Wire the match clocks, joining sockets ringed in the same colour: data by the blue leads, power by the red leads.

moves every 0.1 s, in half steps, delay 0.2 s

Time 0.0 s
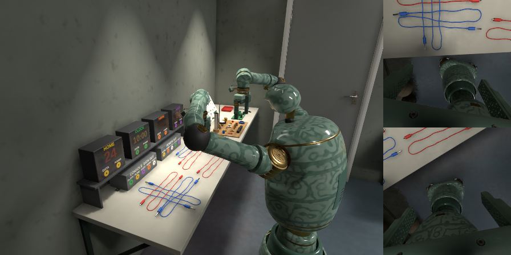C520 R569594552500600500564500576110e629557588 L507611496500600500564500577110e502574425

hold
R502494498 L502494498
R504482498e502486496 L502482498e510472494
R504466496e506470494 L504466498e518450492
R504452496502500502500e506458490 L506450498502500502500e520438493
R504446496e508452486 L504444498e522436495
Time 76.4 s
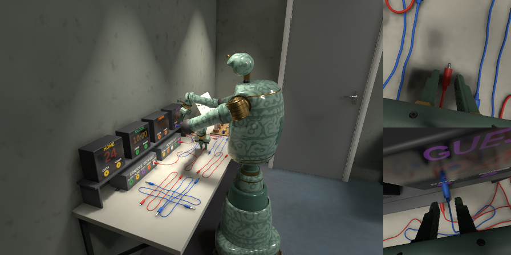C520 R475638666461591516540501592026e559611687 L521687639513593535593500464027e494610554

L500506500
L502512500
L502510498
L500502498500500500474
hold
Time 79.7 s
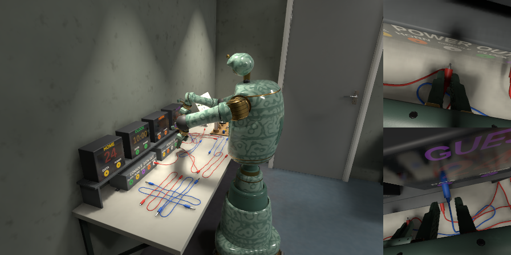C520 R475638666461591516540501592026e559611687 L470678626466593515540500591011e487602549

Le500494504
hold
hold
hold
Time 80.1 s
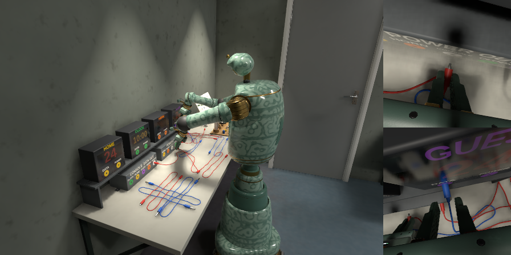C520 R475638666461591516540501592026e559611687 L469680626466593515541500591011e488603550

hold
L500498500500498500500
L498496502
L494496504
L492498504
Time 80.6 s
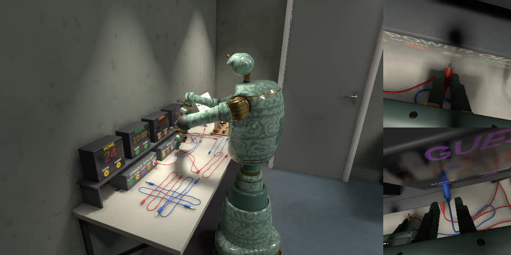C520 R475639666461591516540501592026e559611687 L469680626466593515540500592011e488602550

L492500504
L492500504
L492498504
L492498504
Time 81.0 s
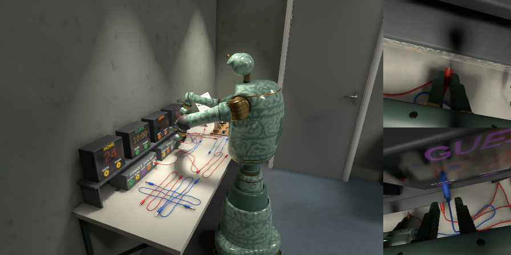C520 R475639666461591516540501592026e559611687 L467680627466593515540500592011e489602551

L492498504
L492498504
L490498504
L486498506
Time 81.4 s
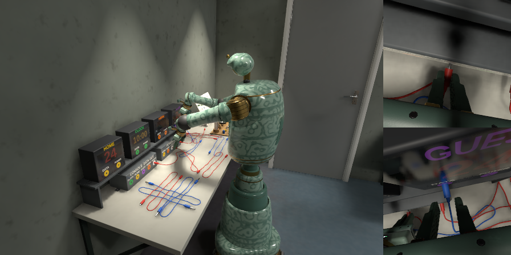C520 R475638666461591516540501592026e559611687 L465680628466593515540500592011e489603552

L484498506
L484496508
L482496510
L478496509
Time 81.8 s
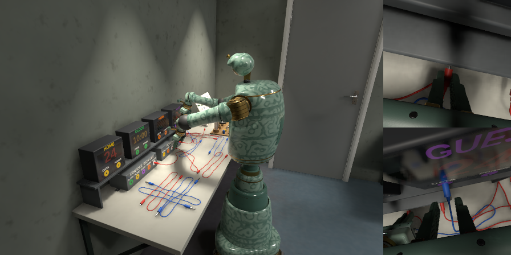C520 R475638666461591516540501592026e559611687 L464680628467593514540500592011e490603553

L476498511
L476498511
hold
L482496508
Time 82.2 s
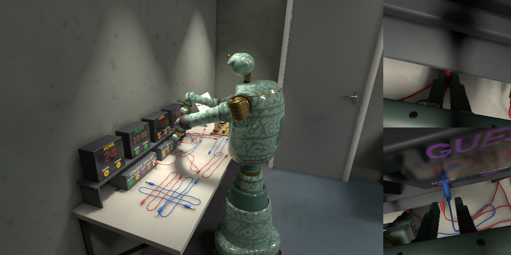C520 R475638666461591516540501592026e559611687 L463680629468594514540500592012e490603554

L486496506
L490496506
L494496504
L498496502
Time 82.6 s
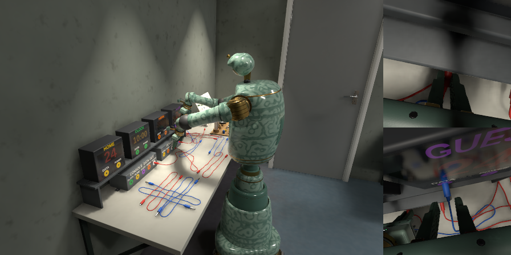C520 R475638666461591516540501592026e559611687 L463680629468594514540500592011e490603554

L500496500
L504496498
L506496498
hold
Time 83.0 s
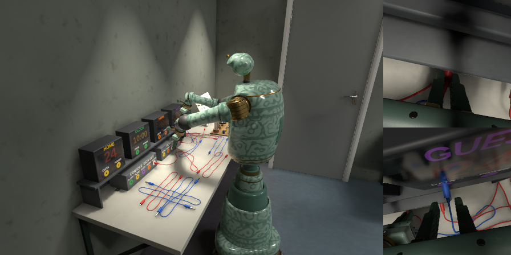C520 R475639666461591516540501592026e559611687 L463680629467593514540500592011e489603553

hold
R510494506500498500500 L504498500500500500515
R520488515500494498500 L502498500
R535478529498490498500
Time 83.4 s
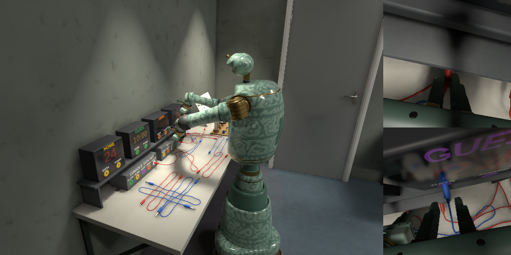C520 R474639666461591516540501592026e559611687 L463680629466593515540500592011e489603553

R549470541498488498500 L502494498
R563462550498486496500 L508484496
R571456556500484494500 L514472492
R574454560500482494500 L522460489500506500500
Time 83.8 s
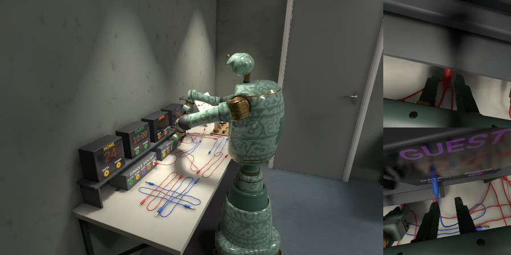C520 R481634672461591513534501594026e565608693 L464679629466593515540500592026e489603553

R574454560498480494500 L528454485500514500500
R574454560498480494500 L533452481500528500500e475466463
R576456562500482494500 L537456477500540500500
R576460562500482494500e575468524 L539460475500550500500
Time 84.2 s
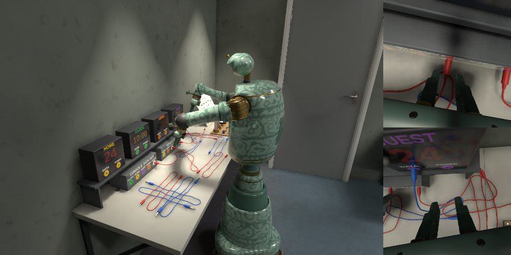C520 R496625685463593508521500598026e580601703 L468672627467593517544500590026e486599548

R578462562498482492503e574468518 L539462475498556500500
R578464564498480492500 L539466475498560500500
R578466564500480494500 L539472475500560498500
R580468564500482494500 L541482473500560498500
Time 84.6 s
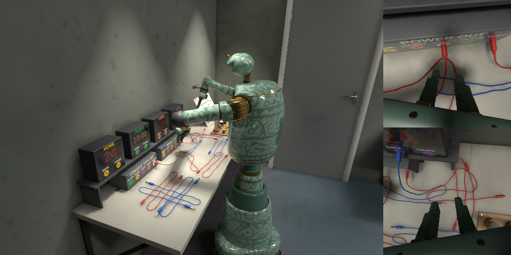C520 R511617696465594503509500600026e597594709 L475664622472593526568500573026e481593537

R580468564500482492500 L539488473500560500500
R578468564500480494500 L539498473500560500500
R576468564500480494500 L539504473500560500500
R571472556500484494500 L541506473500560498500
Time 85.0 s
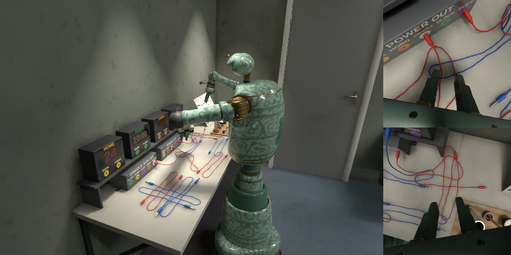C520 R529609712470595498493500600029e613585710 L484658616488593536595500531026e479591527

R561476548502486494500 L539506473500560498500
R543482535502490496500 L533506475500554500500
R525488521500494498500 L529506479500546500500
R512496508 L522504485500534500500
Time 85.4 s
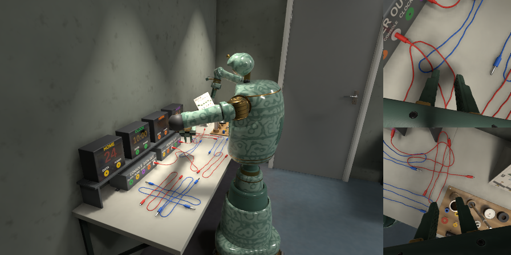C520 R544603724474596494480500598029e623577709 L492660611505593537599500487026e480592520

R504498502 L514502490500520500500
L506500494500510500500
L502500498
hold
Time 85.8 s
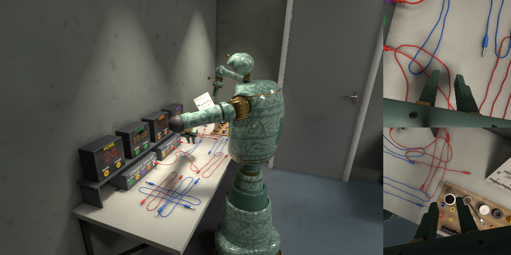C520 R548602727475597494477501597029e625576708 L497660607514593535593500462026e480593518

hold
hold
B500494500
B500484499
R504502504 B499474499
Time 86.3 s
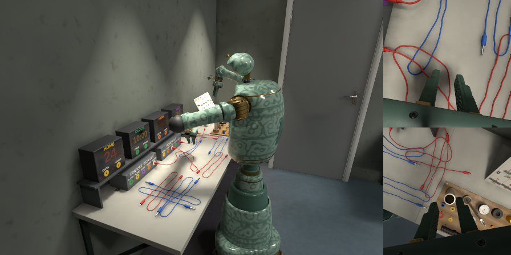C520 R548602727475597494478500597029e625576708 L497661607515593535592500461026e480593518

B499465499
B499459499
B499456499
B498457499
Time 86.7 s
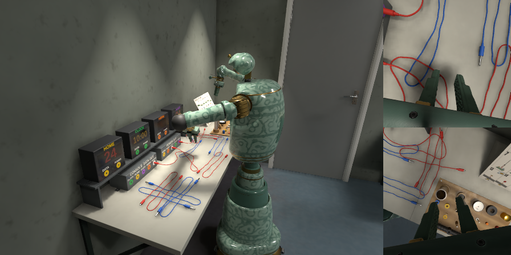C520 R552602736475597494478500598029e630576717 L501661617515593535592500460026e484593527

B498460498
B499467498
B500476499
B500487500
